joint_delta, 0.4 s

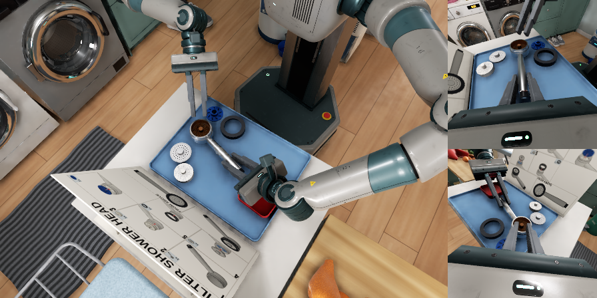R joints 78 36 -81 133 -140 63 57, 575 30 72, 56 61 -57, 74 -68 0, 21. L joints -67 133 40 93 -4 49 -104, 609 191 26, -6 -82 -58, -100 8 0, 26. Torso joints 532. Base. Camera 836 433 806, -28 -33 -90, -70 71 -4

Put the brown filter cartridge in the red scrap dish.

R478463490446473482487500 L501500500501500500500474 B500500500
